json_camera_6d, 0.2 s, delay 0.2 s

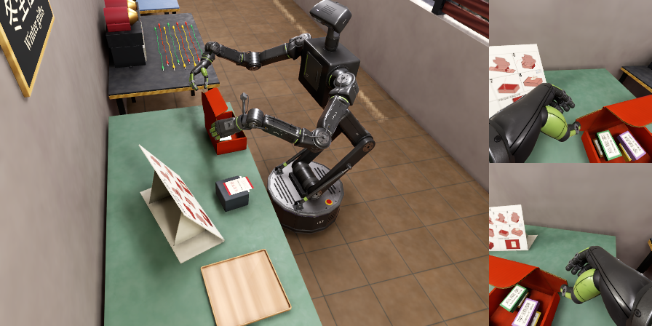R -227 -395 1850, 19 98 6, -95 20 -26, 30, tips 15 24 124, 21 69 126, 4 69 125, -13 70 121, -27 72 109. L -109 -156 1589, -25 10 96, 95 -18 27, 31, tips 15 -24 124, 20 -69 125, 4 -70 125, -12 -70 121, -28 -72 109. Base. Camera 1198, 3 -73 -68
{"right": {"position": [-0.227, -0.395, 1.850], "rotation": [0.265, 0.013, -0.964, -0.946, 0.197, -0.257], "gripper": 0.030, "thumb": [0.015, 0.024, 0.124], "index": [0.021, 0.069, 0.126], "middle": [0.004, 0.069, 0.125], "ring": [-0.013, 0.070, 0.121], "little": [-0.027, 0.072, 0.109]}, "left": {"position": [-0.109, -0.156, 1.589], "rotation": [-0.198, -0.979, 0.049, 0.947, -0.179, 0.266], "gripper": 0.031, "thumb": [0.015, -0.024, 0.124], "index": [0.020, -0.069, 0.125], "middle": [0.004, -0.070, 0.125], "ring": [-0.012, -0.070, 0.121], "little": [-0.028, -0.072, 0.109]}, "base": [0.000, 0.000, 0.000]}

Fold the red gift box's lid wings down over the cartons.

{"right": {"position": [-0.222, -0.346, 1.852], "rotation": [0.258, 0.015, -0.966, -0.949, 0.192, -0.251], "gripper": 0.018, "thumb": [0.015, 0.029, 0.124], "index": [0.021, 0.061, 0.125], "middle": [0.004, 0.063, 0.125], "ring": [-0.013, 0.063, 0.122], "little": [-0.028, 0.066, 0.109]}, "left": {"position": [-0.117, -0.152, 1.625], "rotation": [-0.205, -0.978, 0.048, 0.944, -0.185, 0.272], "gripper": 0.024, "thumb": [0.015, -0.028, 0.124], "index": [0.021, -0.064, 0.125], "middle": [0.004, -0.065, 0.125], "ring": [-0.012, -0.066, 0.122], "little": [-0.028, -0.067, 0.109]}, "base": [0.000, 0.000, 0.000]}
